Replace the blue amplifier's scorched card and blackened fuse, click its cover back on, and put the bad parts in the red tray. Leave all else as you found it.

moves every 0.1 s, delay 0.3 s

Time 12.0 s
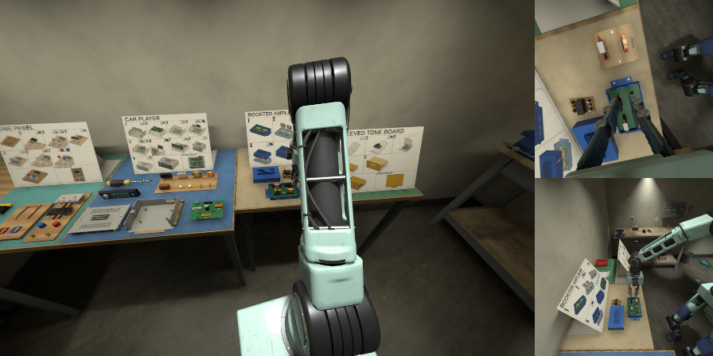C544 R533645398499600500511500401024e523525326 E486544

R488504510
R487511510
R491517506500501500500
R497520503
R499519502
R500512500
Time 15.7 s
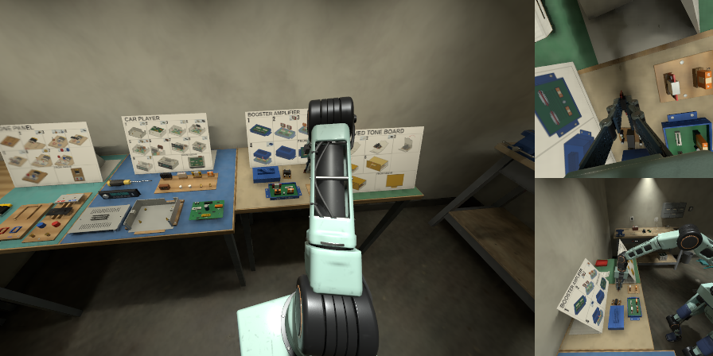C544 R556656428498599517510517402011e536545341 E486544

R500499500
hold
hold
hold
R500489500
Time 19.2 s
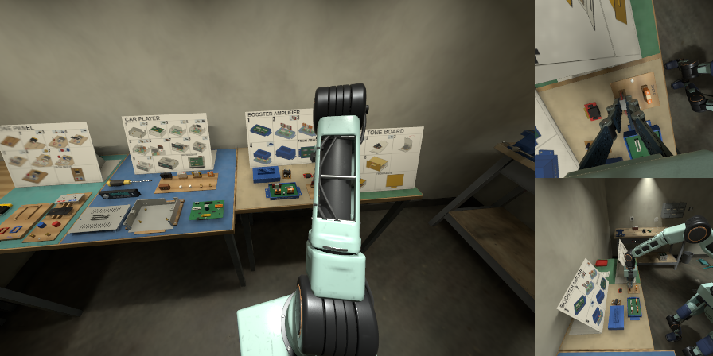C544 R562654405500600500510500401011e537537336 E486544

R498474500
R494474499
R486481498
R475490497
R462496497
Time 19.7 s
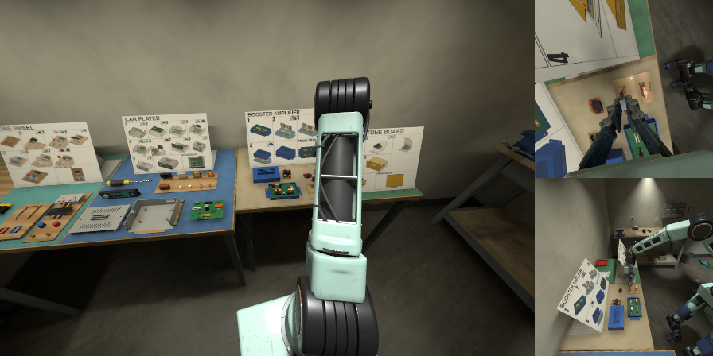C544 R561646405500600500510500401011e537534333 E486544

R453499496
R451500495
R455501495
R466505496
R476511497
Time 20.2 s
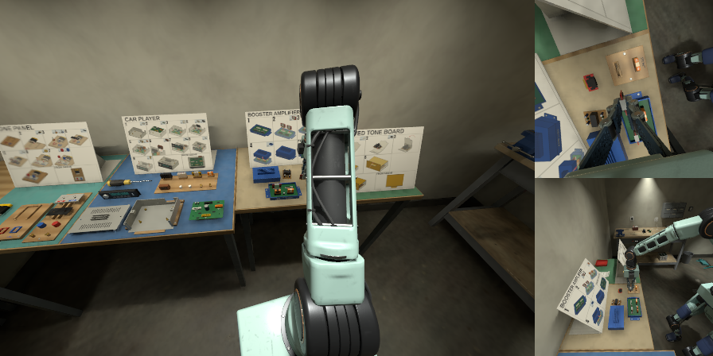C544 R543642403500600500510500401011e529529329 E486544

R486517498
R494520499
R499514500
hold
hold
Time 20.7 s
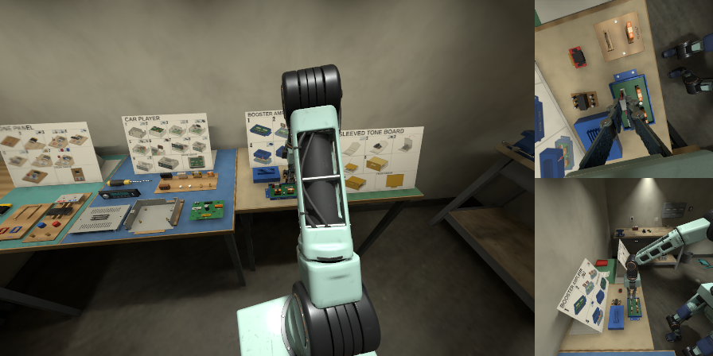C544 R529648401500600500510500401011e521528328 E486544

hold
R499505500500499500500
R499509500
R500510500
R500508500
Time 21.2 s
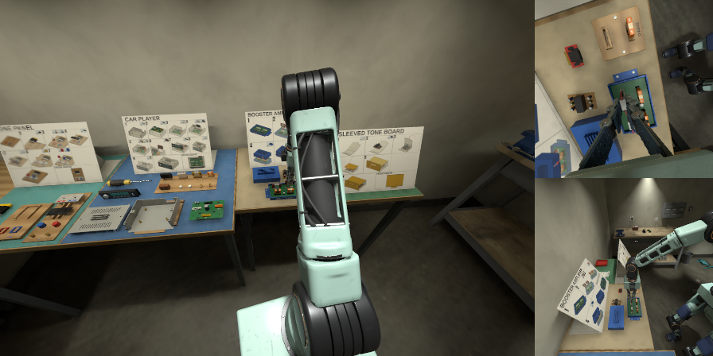C544 R529650401500600500510500401011e521530330 E486544

R500506500
R500507500
R502508501
R503508501
R500507500
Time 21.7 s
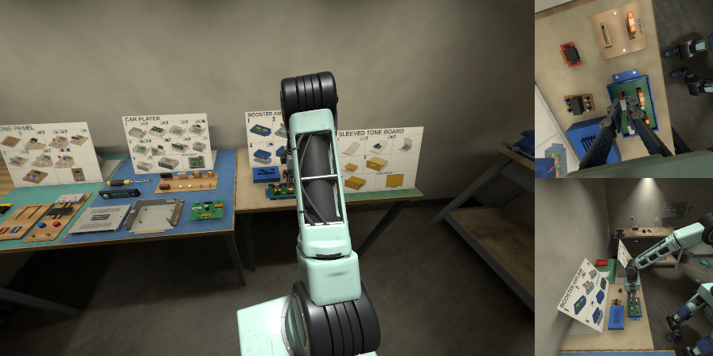C544 R529654402500600500511500401011e520531332 E486544

R496507500
R497507500
R499508500
hold
hold
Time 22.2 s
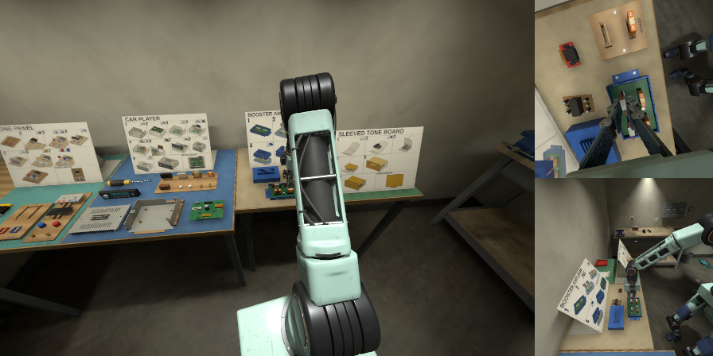C544 R529655402501600500511500401011e520532332 E486544

R500504500499500500514
R500501500
R500498500
hold
hold
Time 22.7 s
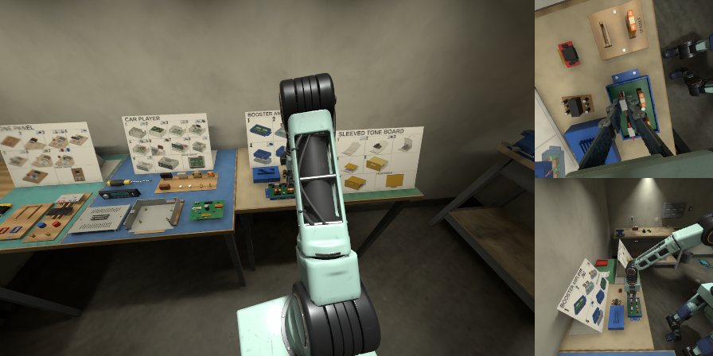C544 R529655401500600499511499401018e520532332 E486544

hold
hold
hold
R500490500
R500480500
R496477498
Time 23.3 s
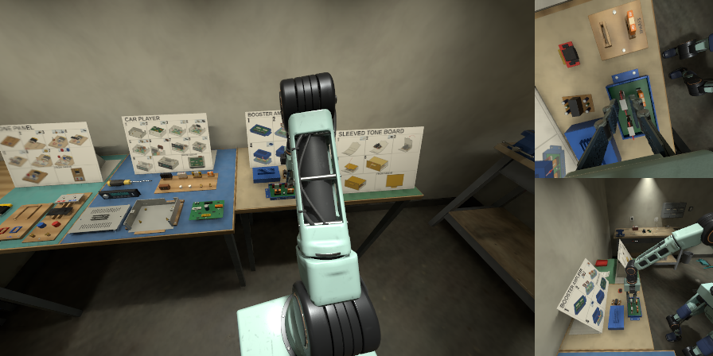C544 R529654401500600500511500401025e520532332 E486544

R491481494
R484489488
R477497483500500500497
R475501482
R477504483
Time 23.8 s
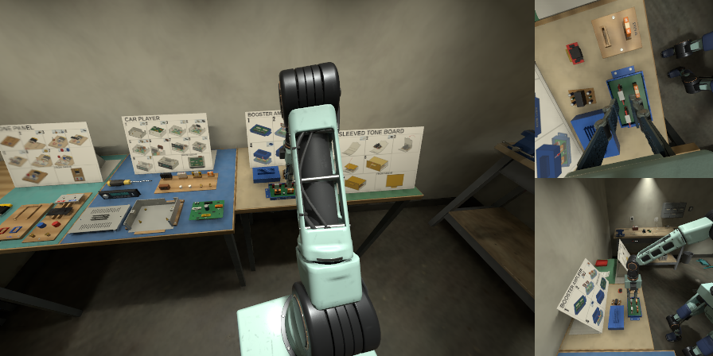C544 R526645399500600500511500401025e519527327 E486544

R484510487
R490517493
R495521497
R499520499
R500513500
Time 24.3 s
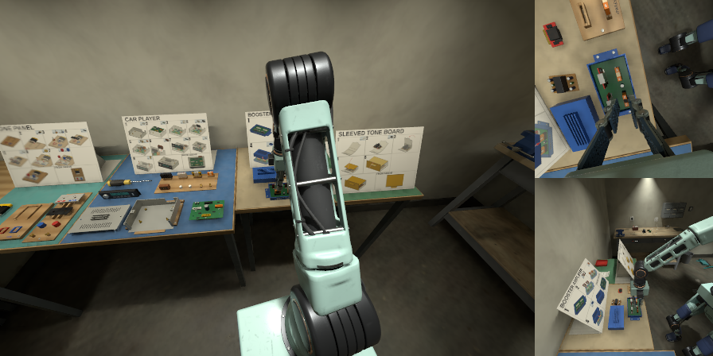C544 R515648391500600500511500401022e514523322 E486544

hold
R500500500
R500499500500501500478
hold
R500500500500500500500
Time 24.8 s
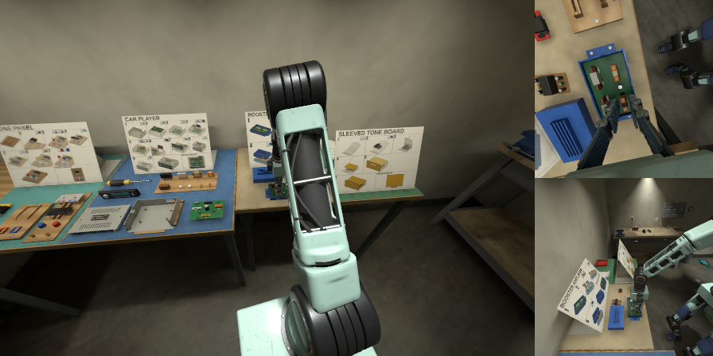C544 R514655391500600500511500401022e513527325 E486544

hold
hold
hold
hold
hold
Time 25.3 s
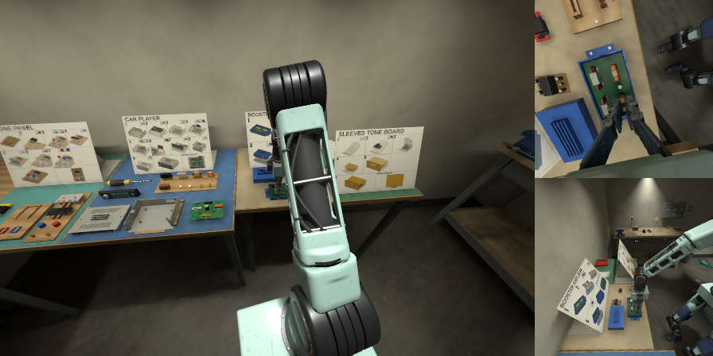C544 R514655390500600500510500401008e513526325 E486544

R500493500
R500485500
R501476500
R503473500
R509480502
R517486505
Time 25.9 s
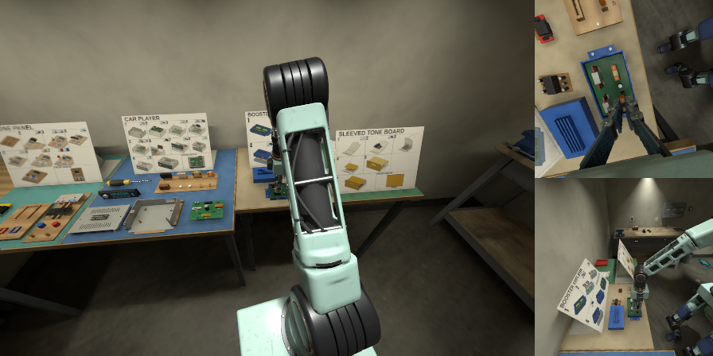C544 R514651390500600500510500401008e513525324 E486544

R529493509
R537498511
R544501513
R549501514
R551500515
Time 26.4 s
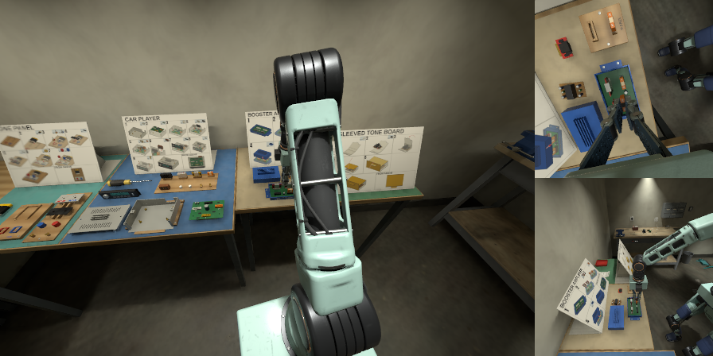C544 R524642393500600500510500401008e517522321 E486544

R549500514
R544500513
R538502511501501500500
R529507509
R521512507
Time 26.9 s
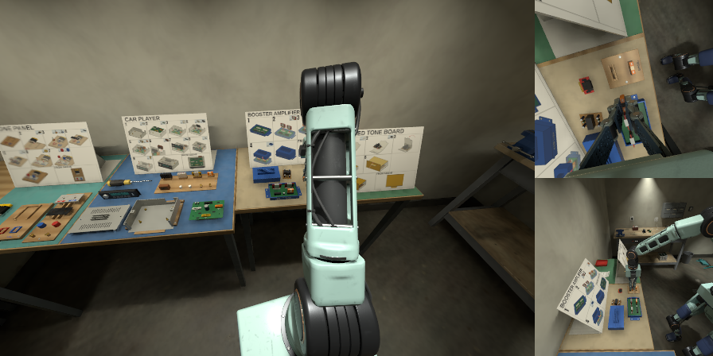C544 R550642401500600499510499401008e528527328 E486544

R512517504
R505519501
R501513500e504505503
Re503501500
hold
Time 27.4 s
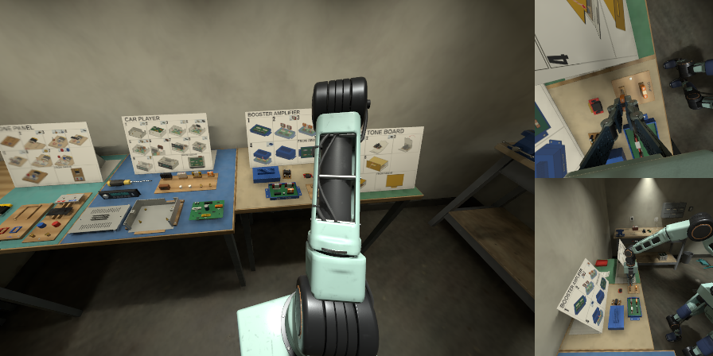C544 R562648405499600500510500400008e536534333 E486544

hold
R500506500
R500511500
R500513500
R500511500500499500514
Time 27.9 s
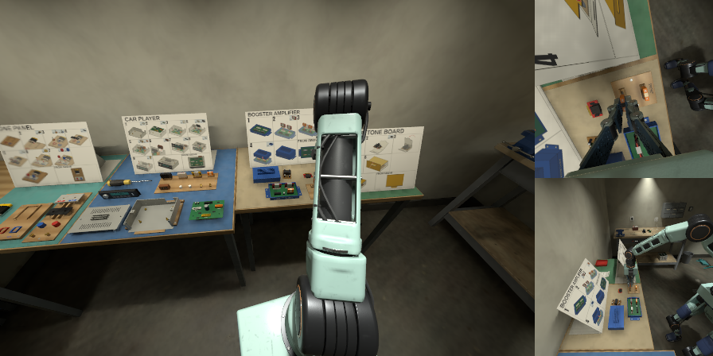C544 R562651405500600500510500400008e537535334 E486544

R500507500
hold
hold
hold
hold
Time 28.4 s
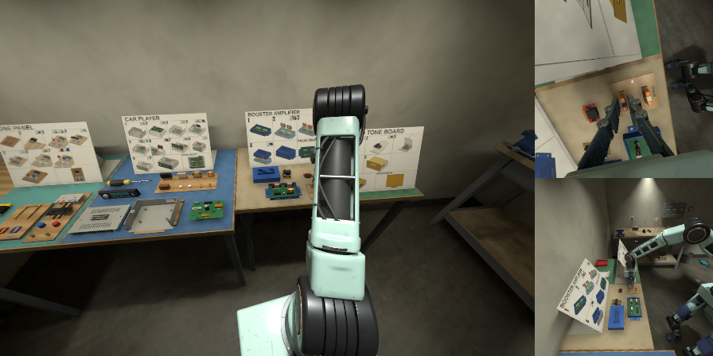C544 R562656405500600500510500401022e537538336 E486544

R500490500
R500481499
R500479497
R501482493
R502489485
R502496478500501500500
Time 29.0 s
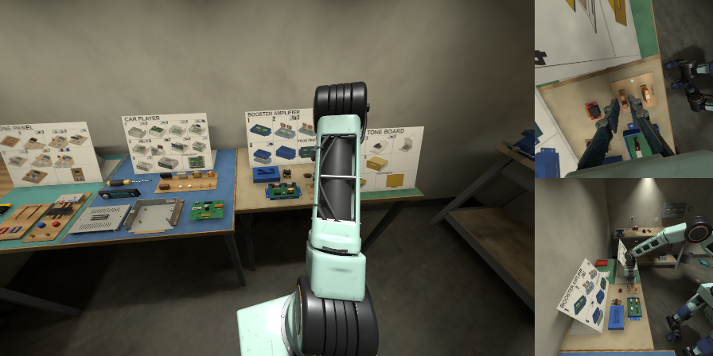C544 R562652405500600500511500401022e537535335 E486544

R502500475
R502501477
R502501486
hold
hold
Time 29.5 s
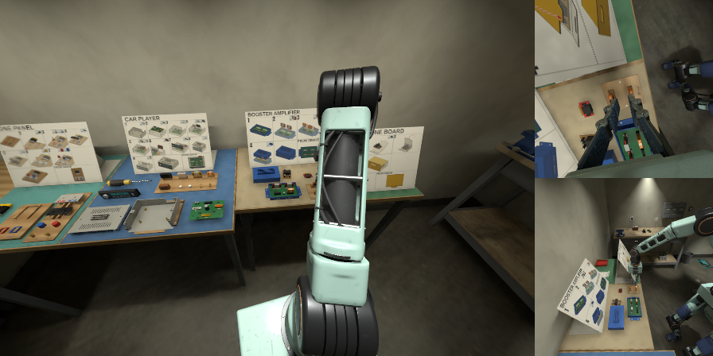C544 R563647396500600500510500400022e536528328 E486544

hold
R500509501500499500500
R500517501
R500521501500499500500
R499518500
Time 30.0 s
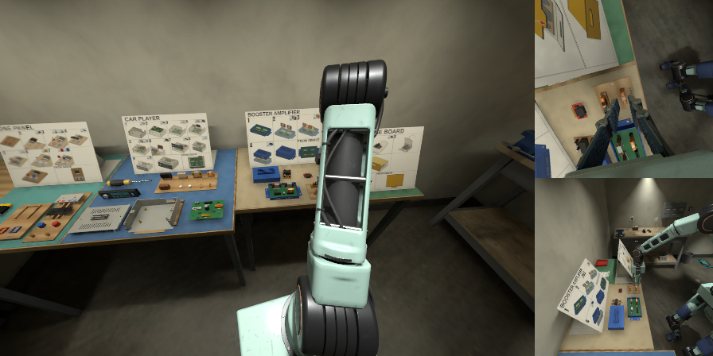C544 R563647392500600500510500400022e536526326 E486544

R499511500
R500504500
hold
R500500500500500500478
hold
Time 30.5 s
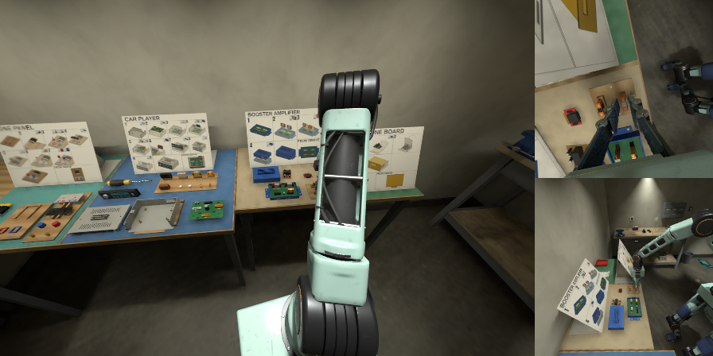C544 R563656393500600500511500401022e537530330 E486544

hold
hold
hold
hold
hold
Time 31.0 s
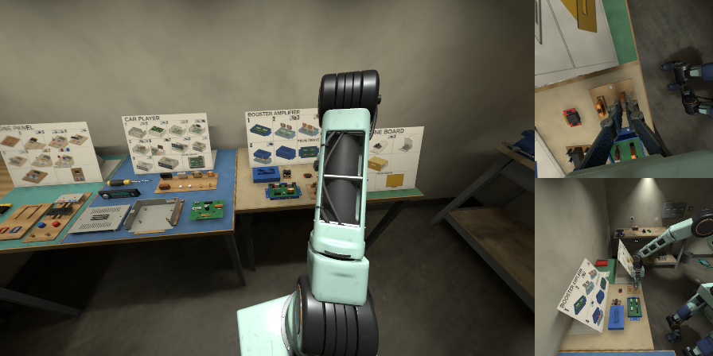C544 R563656393500600500511500401008e537530330 E486544

hold
R500491500
R500482500
R499475500
R498473500
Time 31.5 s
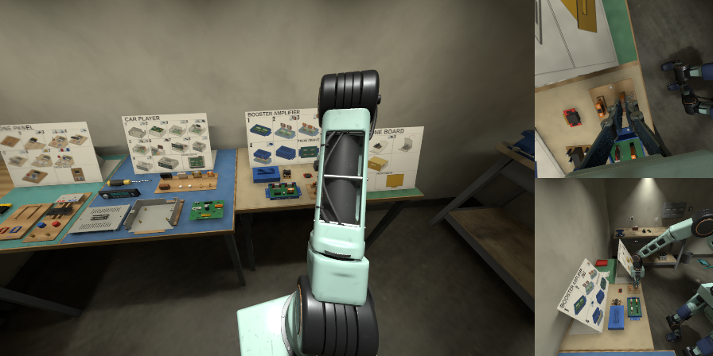C544 R563656393500600500511500401008e537530330 E486544

R491477500
R483484499
R471492499
R461497498
R453500498
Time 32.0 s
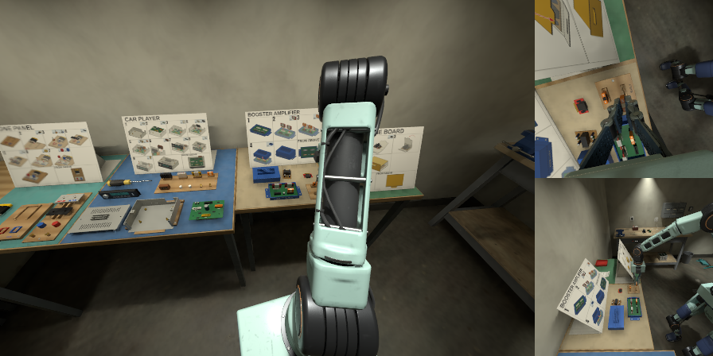C544 R560643393500600501511501401008e535525325 E486544

R449500498499500500500
R448500498
R449500498
R454500498
R461501499
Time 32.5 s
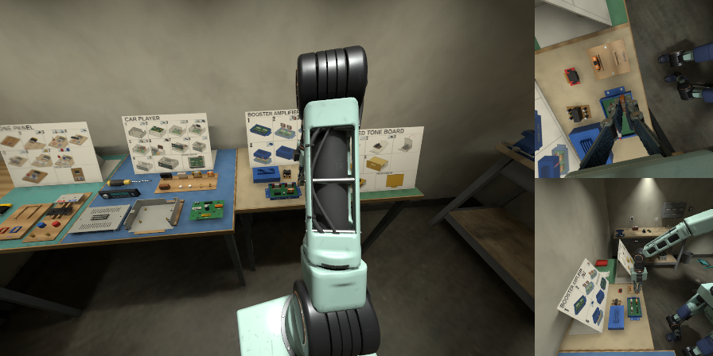C544 R537642392500600500511500401008e525521321 E486544

R471507499
R480513499
R489519500
R496520500
R499513500
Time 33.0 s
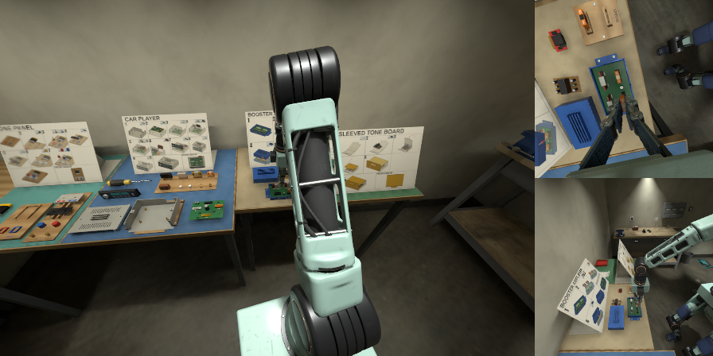C544 R516644390500600500511500401008e515521320 E486544

hold
hold
hold
R501504501
R501508501
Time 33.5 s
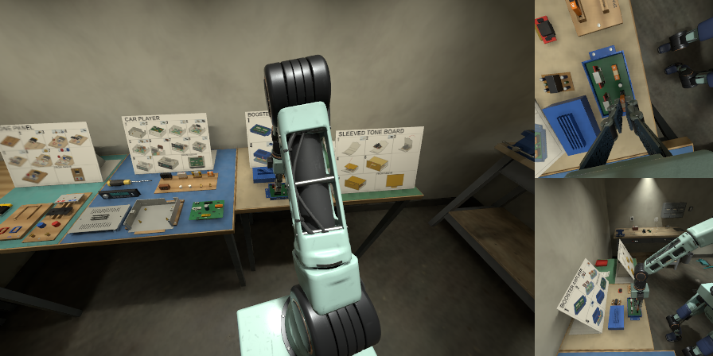C544 R514650390500600500511500401008e514524323 E486544

R500509500
R500507500
R500507500
R500509500
R502511501
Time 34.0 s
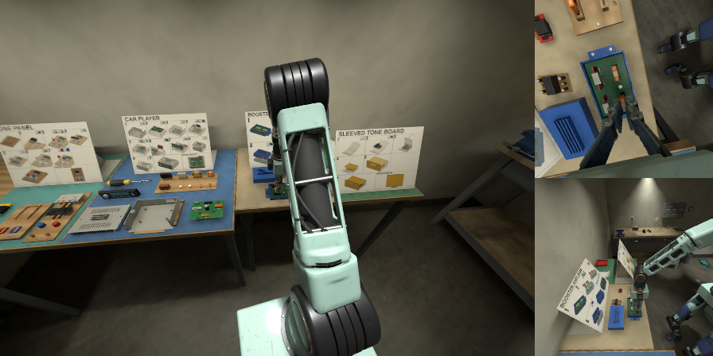C544 R515653391500600500511500401008e514526324 E486544

R503509501
R500508500
R497506500
R498506500
R500507501
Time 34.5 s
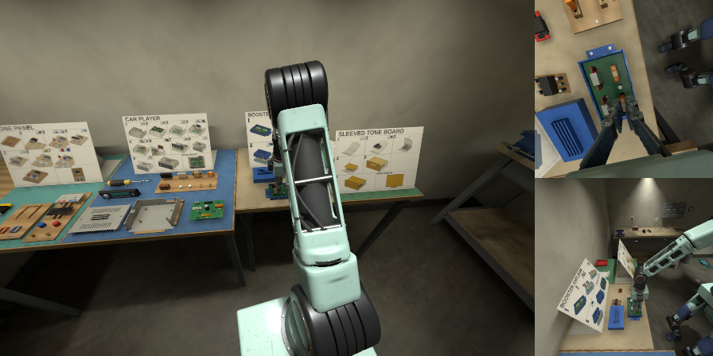C544 R515655391499600500511500401008e514527326 E486544

hold
hold
R500504500500500500514
R500501500
R500499500
hold
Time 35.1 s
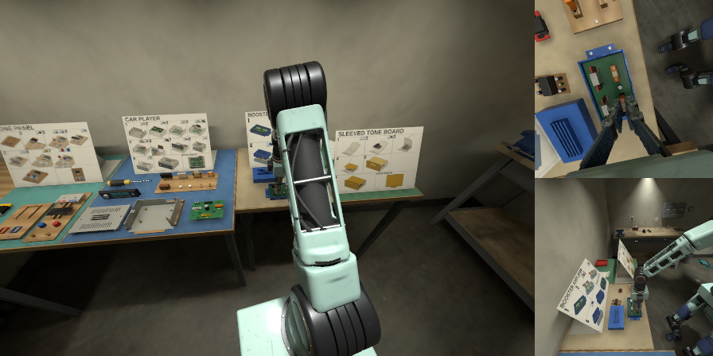C544 R514655391500600500511500401008e513527326 E486544

hold
hold
hold
hold
R500489500
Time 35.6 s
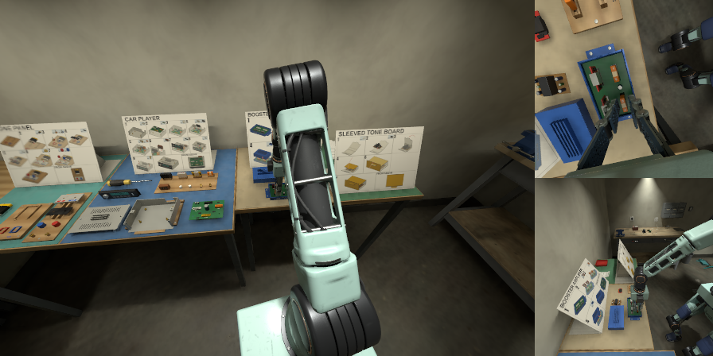C544 R514655390500600500511500401022e513526325 E486544

R500478501
R499474503
R497476507500500500506
R493483515
R490490523500500500511
R486497534
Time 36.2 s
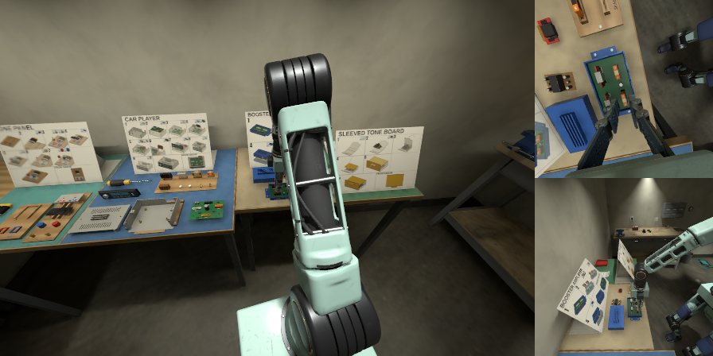C544 R514647391500600500511500401022e514523322 E486544

R482500542500500500510
R480502546
R480501546500500500507
R484501537
R489501527
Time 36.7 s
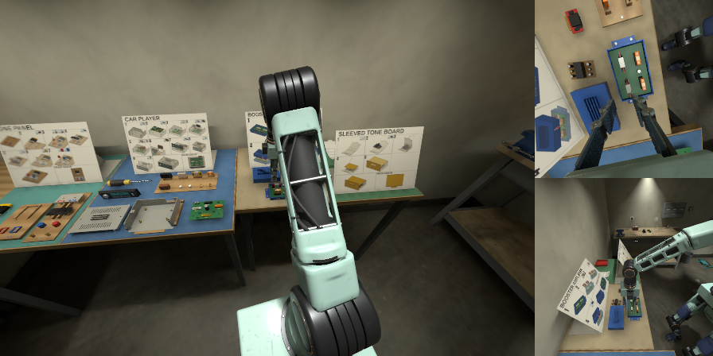C544 R508642406500600500511500401041e511531329 E486544

R494500515
hold
hold
R500499500
hold
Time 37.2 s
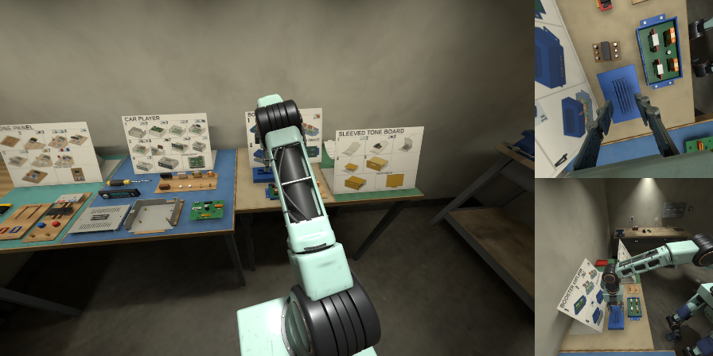C544 R500643423500600499511499401048e509547340 E486544

hold
R500509500
R500518501
R500522501
R500519500
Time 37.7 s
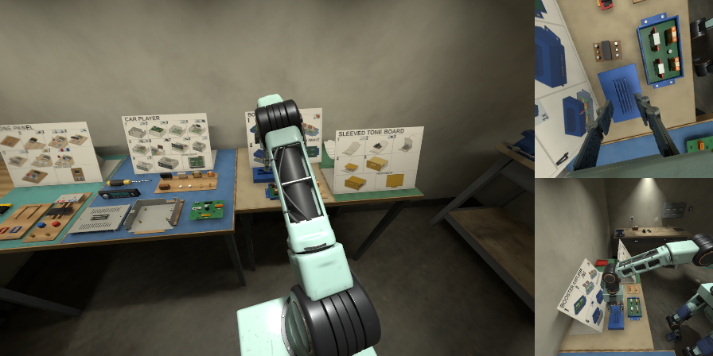C544 R500643423500600500511500401048e509547340 E486544

R500512500
hold
hold
R500500499500500500460
R500500500500500500460
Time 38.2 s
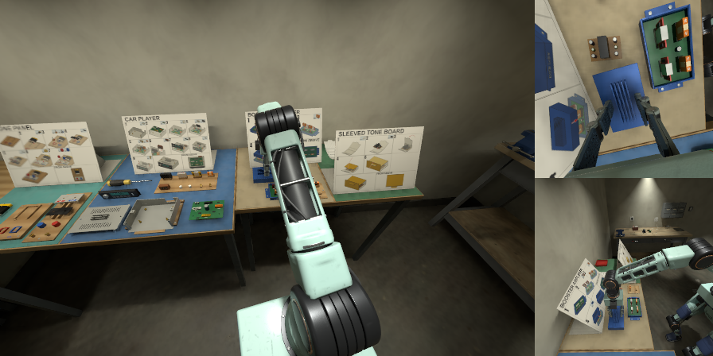C544 R500652423500600500511500401048e508551342 E486544

R500500500500500500460
R500500500500500500461
hold
hold
hold
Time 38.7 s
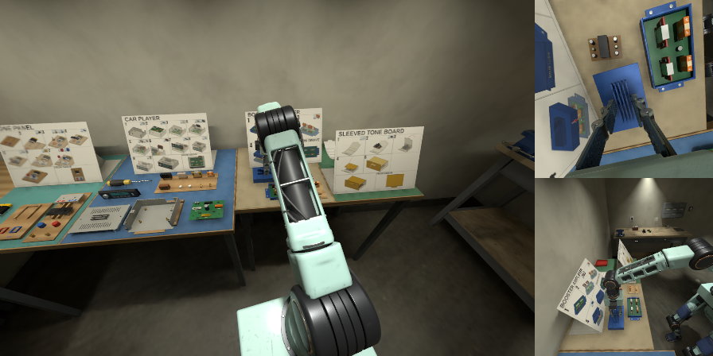C544 R500652423500600500511500401031e508551342 E486544

hold
R501489500
R501478500
R500470500
R501470498
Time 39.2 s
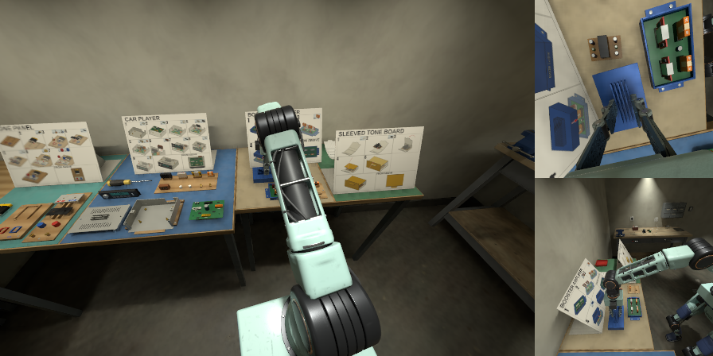C544 R500652423500600500511500401030e508551342 E486544

R504476494
R509483488
R516491480
R522496473e511471481
R527499466e513469478
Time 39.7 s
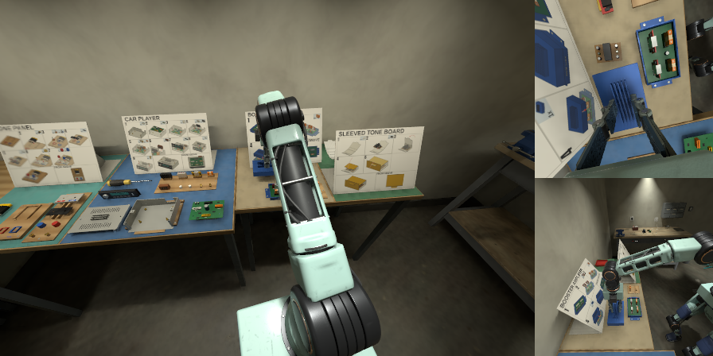C544 R501639422500600500511500401030e509544338 E486544

R529499463e513470476
R526500466
R522500472
R516506479
R511511485
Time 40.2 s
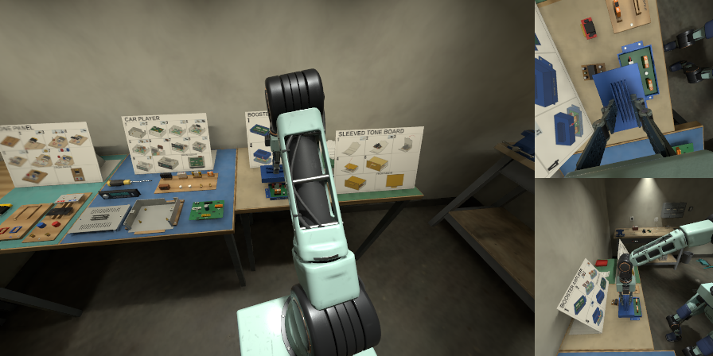C544 R513636407499600501511501401030e515528327 E486544

R506517492
R502517498
R500512500
hold
hold
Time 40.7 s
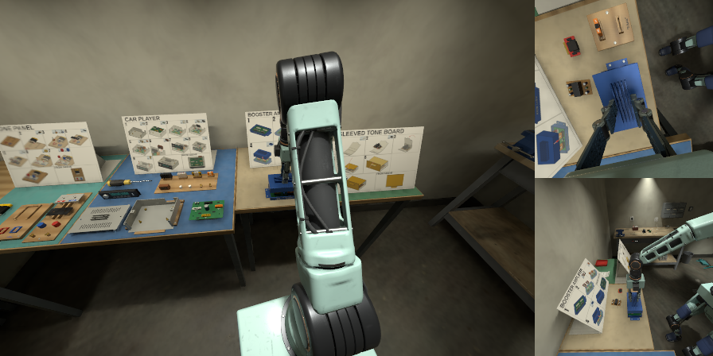C544 R521641397500600500511500401030e518524323 E486544

hold
R500503500
R500506499
R500507499
R500506500
